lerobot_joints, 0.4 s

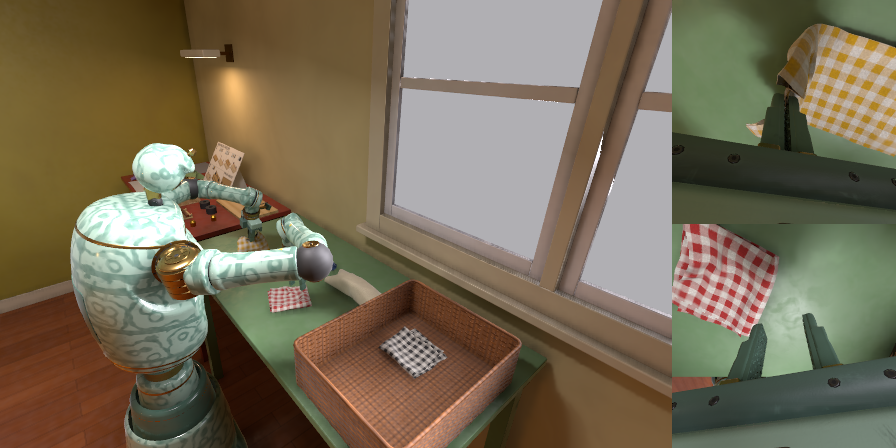R joints 111 44 -104 122 -118 96 33, 426 -170 128, 4 -1 -100, 26 -97 2, 39. L joints 91 50 -86 112 121 -127 -76, 464 278 100, 1 26 -97, -3 -97 -26, 3. Torso joints 284. Base. Camera -64 -1049 819, 54 73 -43, 80 -60 0
{"right_j1.pos": 110.5, "right_j2.pos": 43.8, "right_j3.pos": -104.0, "right_j4.pos": 121.6, "right_j5.pos": -118.4, "right_j6.pos": 96.4, "right_j7.pos": 32.6, "right_grip.pos": 35, "left_j1.pos": 90.5, "left_j2.pos": 50.4, "left_j3.pos": -86.4, "left_j4.pos": 112.0, "left_j5.pos": 121.1, "left_j6.pos": -127.5, "left_j7.pos": -75.8, "left_grip.pos": 2, "t1.pos": 284.3, "forward.pos": 0.0, "left.pos": 0.0, "turn_left.pos": 0.0}

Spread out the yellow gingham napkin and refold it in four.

{"right_j1.pos": 110.5, "right_j2.pos": 43.8, "right_j3.pos": -104.0, "right_j4.pos": 121.6, "right_j5.pos": -118.4, "right_j6.pos": 96.4, "right_j7.pos": 32.6, "right_grip.pos": 35, "left_j1.pos": 91.3, "left_j2.pos": 49.8, "left_j3.pos": -87.0, "left_j4.pos": 112.2, "left_j5.pos": 122.0, "left_j6.pos": -128.1, "left_j7.pos": -74.7, "left_grip.pos": 4, "t1.pos": 284.3, "forward.pos": 0.0, "left.pos": 0.0, "turn_left.pos": 0.0}
